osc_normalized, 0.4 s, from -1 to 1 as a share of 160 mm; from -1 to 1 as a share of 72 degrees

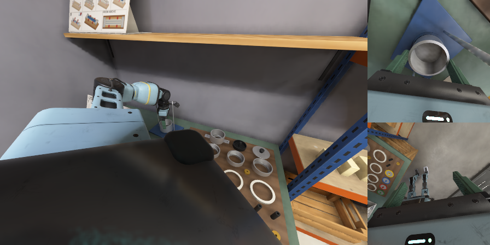R 432 -259 483, 0 -1 -100, 0 -100 1, 110. L 267 731 75, 0 -1 -100, -51 -86 1, 89. Base. Head 64 38. Camera 86 78 598, 34 71 -62, 90 -44 0

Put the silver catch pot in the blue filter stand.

[0.000, 0.000, 0.000, 0.000, 0.000, 0.000, -1.00, -0.003, -0.005, -0.006, 0.000, 0.000, 0.000, -0.94, 0.000, 0.000, 0.000, 0.000, 0.000]
